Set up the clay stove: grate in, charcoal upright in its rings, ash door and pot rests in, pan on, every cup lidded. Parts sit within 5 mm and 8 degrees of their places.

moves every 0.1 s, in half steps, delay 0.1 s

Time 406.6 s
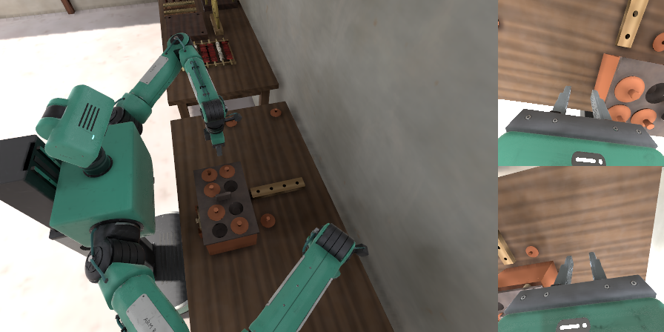C556 R547698296500600500524500403032e482644229 L468711417500600500524500403040e426651500

L508536605
L508536605e421530532
L506536603
L506534603
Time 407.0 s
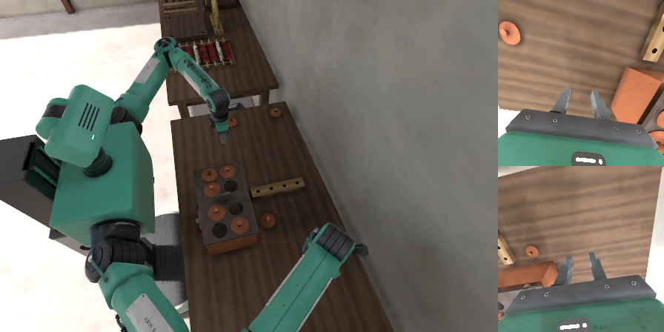C556 R547698296500600500524500403032e482644229 L470719439499600499524500403040e408660509

L506534605
L508534605
L508536603
L506536603
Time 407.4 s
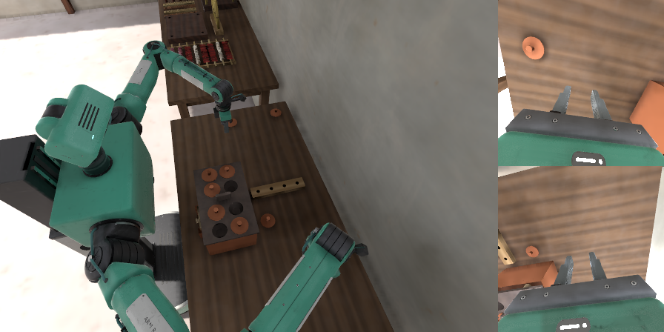C556 R547698296500600500524500403032e482644229 L471727462499600499524500403040e393666513

L506536603502500498500e466510503
L506534603
L508532599
L505532585
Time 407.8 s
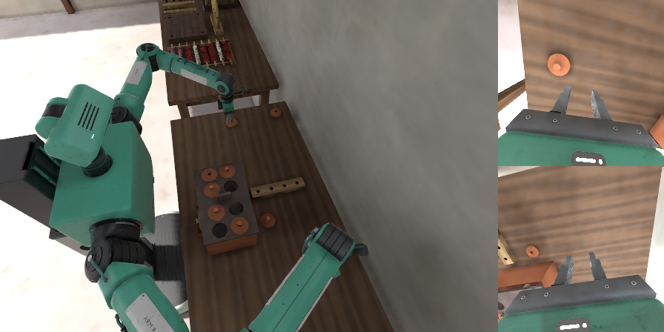C556 R547698296500600500524500403032e482644229 L473735484500600500524500403040e385669514

L503528564
L501524538
L501520516
L500514504
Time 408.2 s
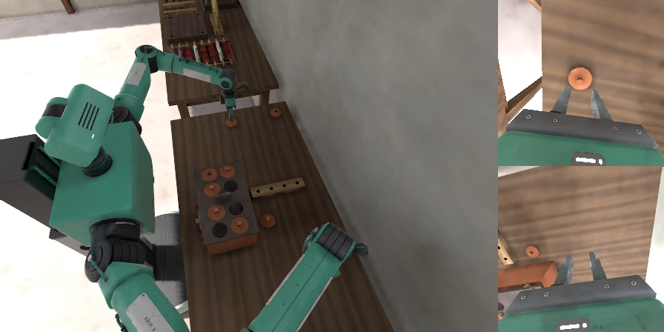C556 R547698296500600500524500403032e482644229 L474742499500600499524499403040e383671514

L500508500
L500502498
hold
L498498498
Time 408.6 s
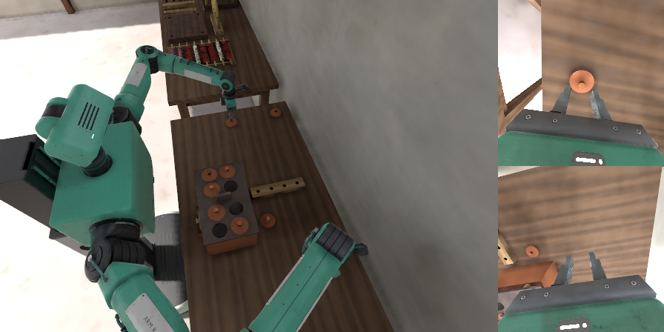C556 R547698296500600500524500403032e482644229 L474744500500600500524500403040e383672514

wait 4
L498498496
hold
hold
hold
L500506498
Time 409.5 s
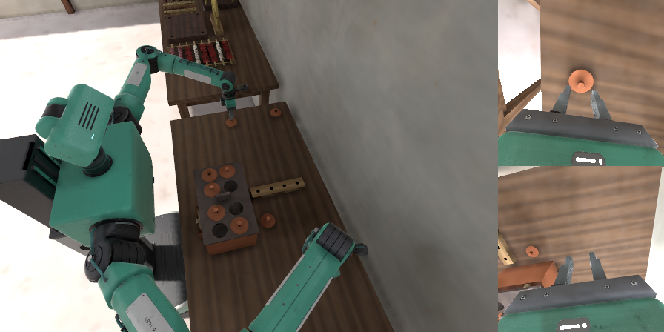C556 R547698296500600500524500403032e482644229 L474744499500600500524500403040e383672514

L500518498
L500534498
L498542496
L498538496
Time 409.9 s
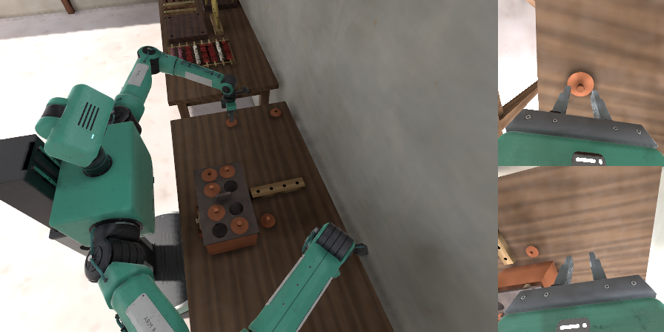C556 R547698296500600500524500403032e482644229 L475750499500600500524500403040e385673514

L498526498
L498512500
Re504502504 Le506494500
hold
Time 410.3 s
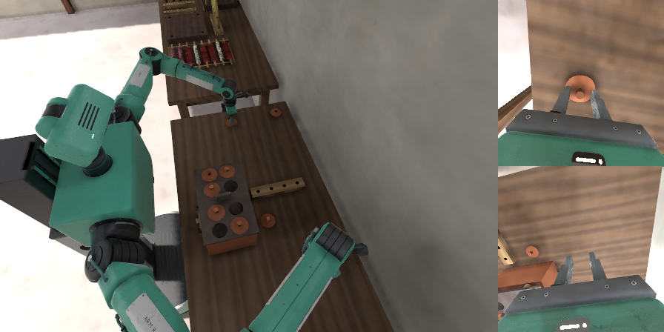C556 R547698296500600500524500403032e482644229 L475755499500600500524500403040e386674514

L500496498500500500466
hold
hold
hold
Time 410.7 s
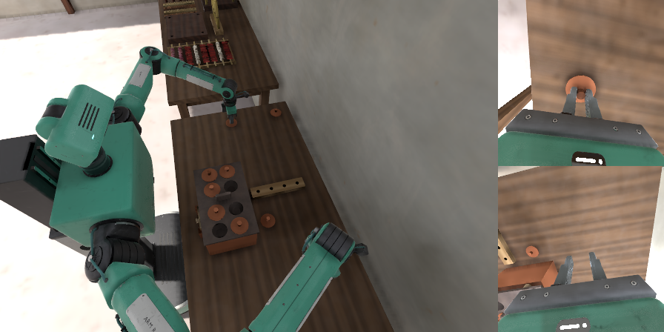C556 R547698296500600500524500403032e482644229 L475755499500600500524500403016e386673514

L498494500
L498482498
L499468492
L501450468
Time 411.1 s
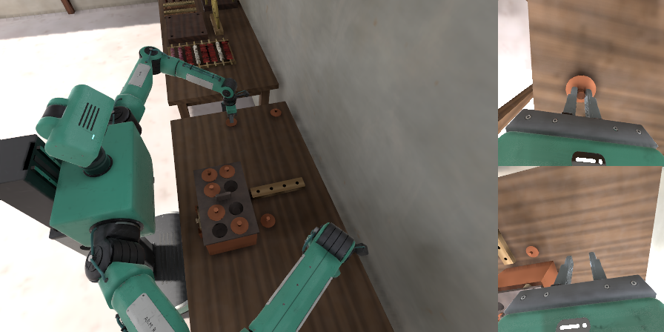C556 R547698296500600500524500403032e482644229 L475752498500600500524500403015e386673514

L503438442
L504436418
L506442404
L504446398e541476495
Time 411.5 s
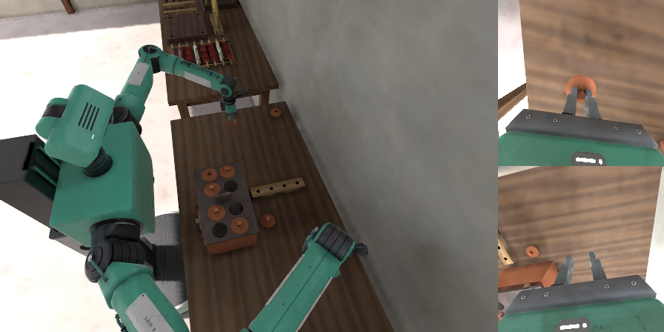C556 R547698296500600500524500403032e482644229 L476739482500600500524500403015e389670513

L506446398
L506446396
L504448396
L504446398
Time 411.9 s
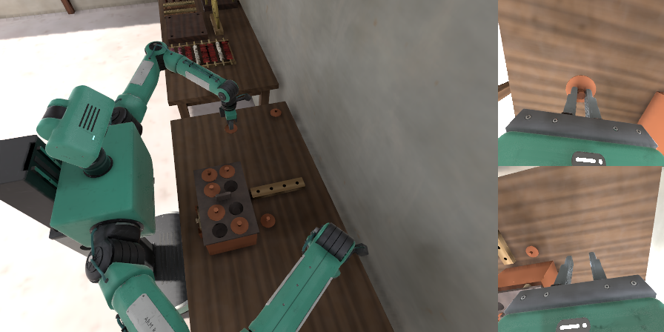C556 R547698296500600500524500403032e482645229 L477728460500600501524501403015e400665512

L504446398
L504446398e574466476
L504446398498500500500e575456470
L506448398
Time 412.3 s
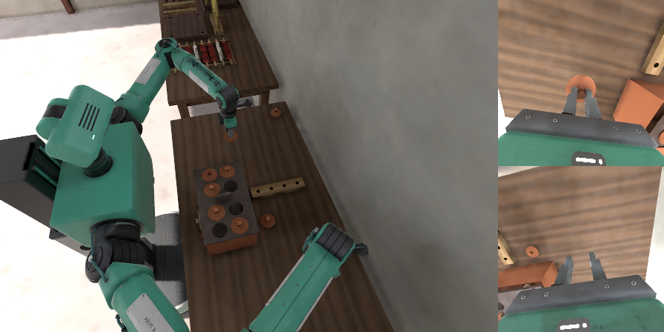C556 R547698296500600500524500403032e482644229 L478718441500600501524500403015e411660508

L504448398
L504446398
L504448398
L506450398e575454438
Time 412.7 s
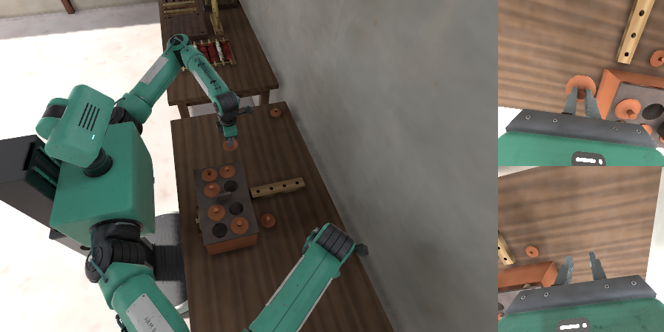C556 R547698296500600500524500403032e482644229 L479707419500600500524500403015e427651499

L504456396e574454432
L505466392e574462426
L505478390e575470418
L505490390e573480413
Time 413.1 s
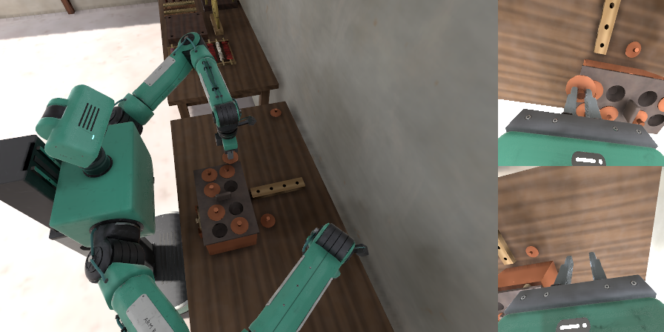C556 R547698296500600500524500403032e482644229 L481699396500600500524500403015e444642484

L504498396e565484415
L502508418e550492430
L500516444
L500520470
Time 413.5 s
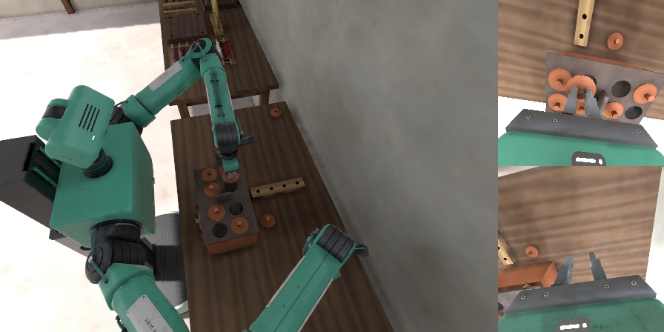C556 R547698295500600500524500403032e482644229 L482700376500600501524501403015e457637467

L499520490
L498516500
L496510502
hold
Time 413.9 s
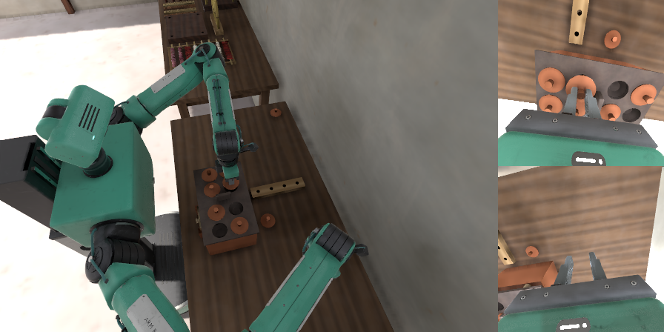C556 R547698296500600500524500403032e482644229 L482704373500600500524500403015e460639463

hold
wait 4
L498498504
hold
hold
